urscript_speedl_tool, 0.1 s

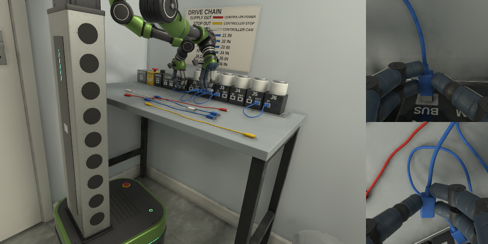R 127 161 1020, 0 100 0, -41 0 91, 8, tips 0 -13 144, 12 12 146, -12 13 147. L -4 193 1226, 11 99 -3, -70 10 71, 8, tips 0 13 144, 12 -11 146, -12 -13 147. Base. Camera 1062, 3 32 95, 100 -8 0

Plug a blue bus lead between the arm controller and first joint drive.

speedl(in_tool([0.000, 0.000, 0.000, 0.00, 0.00, 0.00]), a=5) # right
rq_move(255) # right
set_thumb([0.000, 0.000, 0.000]) # right
set_index([0.000, 0.000, 0.000]) # right
set_middle([0.000, 0.000, 0.000]) # right
speedl(in_tool([-0.004, 0.000, 0.001, 0.00, 0.00, 0.00]), a=5) # left
rq_move(255) # left
set_thumb([0.000, 0.000, 0.000]) # left
set_index([0.000, 0.000, 0.000]) # left
set_middle([0.000, 0.000, 0.000]) # left
set_base([0.000, 0.000, 0.00])
